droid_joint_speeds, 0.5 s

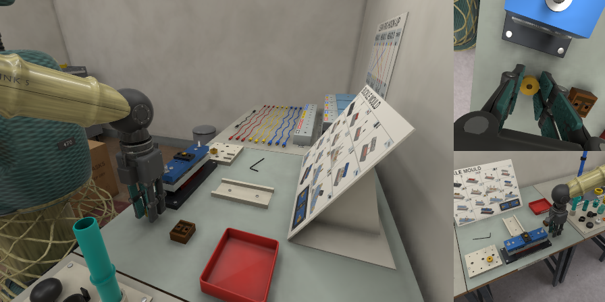R joints 129 43 49 123 -72 -66 -16, 604 -163 36, 0 0 -100, 99 -13 0, 25. Torso joints 417. Camera 896 -526 372, -25 88 -41, 97 26 -2

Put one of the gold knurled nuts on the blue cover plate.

[0.14, -0.16, 0.22, -0.12, 0.31, -0.18, 0.01, 1.00, 0.000]
